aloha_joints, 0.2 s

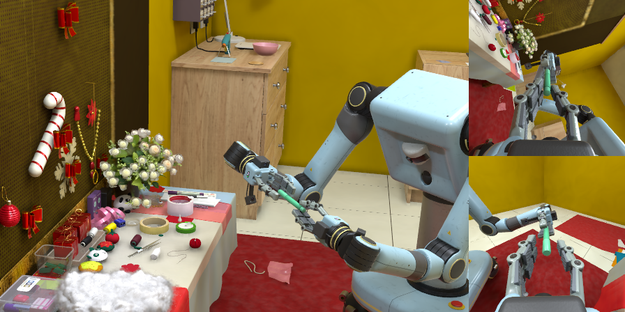R joints 50 15 104 94 -91 -58, 576 -93 227, 5 98 -19, 100 -3 7, 39. L joints 46 -5 93 94 -89 5, 573 -17 215, -4 -99 15, -28 15 95, 14. Torso joints 10. Camera 1718 1274 883, -56 -78 -30, -82 57 4
[0.808, -0.089, 1.630, 1.632, -1.555, 0.095, 0.14, 0.866, 0.262, 1.824, 1.639, -1.582, -1.011, 0.38, 0.010]

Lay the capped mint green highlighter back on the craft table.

[0.878, -0.079, 1.581, 1.542, -1.588, 0.142, 0.00, 0.913, 0.228, 1.761, 1.538, -1.636, -1.006, 0.38, 0.010]
